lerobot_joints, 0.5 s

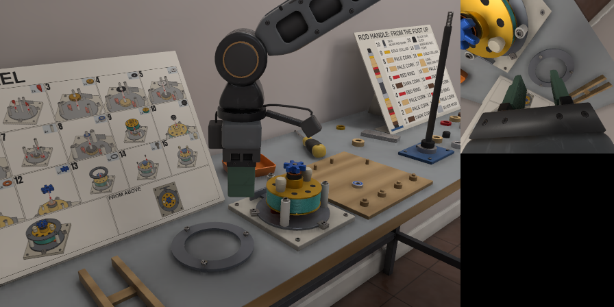R joints -43 45 76 0 58 -3, 469 376 849, 0 1 -100, -72 70 0, 45. Torso joints 425. Base. Camera 57 778 1119, 68 -63 -36, -68 -73 -1
{"j1.pos": -42.5, "j2.pos": 45.4, "j3.pos": 76.2, "j4.pos": 0.2, "j5.pos": 57.9, "j6.pos": -3.3, "grip.pos": 48, "t1.pos": 425.0, "forward.pos": 0.0, "left.pos": 0.0, "turn_left.pos": 0.0}

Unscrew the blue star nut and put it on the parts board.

{"j1.pos": -38.9, "j2.pos": 36.7, "j3.pos": 87.5, "j4.pos": 0.2, "j5.pos": 55.5, "j6.pos": 51.5, "grip.pos": 48, "t1.pos": 425.0, "forward.pos": 0.0, "left.pos": 0.0, "turn_left.pos": 0.0}
